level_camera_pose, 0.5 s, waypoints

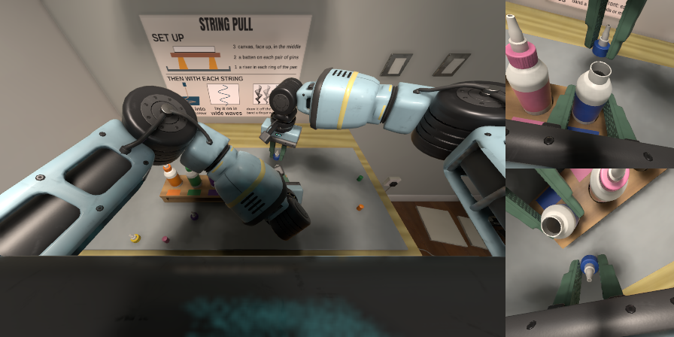R 83 417 406, -1 100 0, -91 -1 41, 23. L 80 457 339, -1 46 89, 100 1 0, 38. Base. Head 0 50. Camera 1410, 0 77 64, 100 0 0
R521604351499600500409499541023 L520614335499546589600501500038 B500500500 E500500

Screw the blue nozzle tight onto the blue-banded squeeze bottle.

R520593340499600500412499452019 L520614335499546589600501500033
